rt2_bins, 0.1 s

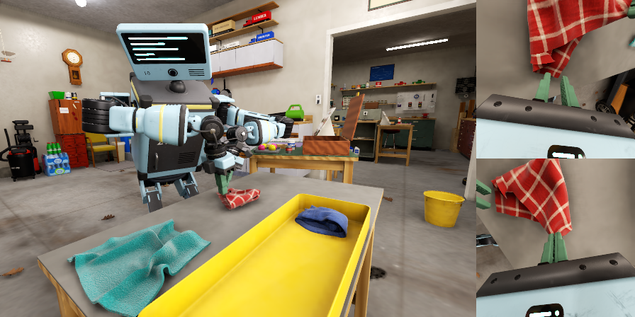R 539 -5 68, -8 19 -98, 98 19 -5, 1. L 395 79 43, 13 -42 -90, 7 -90 43, 21. Base. Camera 1165 -348 302, -83 54 -18, 55 84 -2

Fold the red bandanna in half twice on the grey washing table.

0 128 128 128 128 128 128 252 130 124 126 151 132 110 192 128 128 128
